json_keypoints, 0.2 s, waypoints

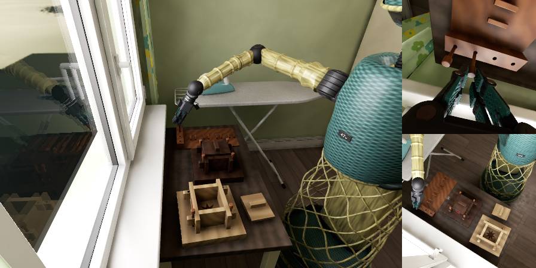R 740 -640 864, 47 -12 -87, 25 97 0, 14. Camera 1026 526 1557, -29 -78 -55, -94 35 1
{"arm": {"points": [683.3, -625.6, 968.9, 735.3, -656.7, 863.9, 744.0, -623.4, 863.9]}}

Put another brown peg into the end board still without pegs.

{"arm": {"points": [683.1, -614.2, 1045.4, 736.1, -638.3, 940.0, 741.1, -618.9, 940.0]}}
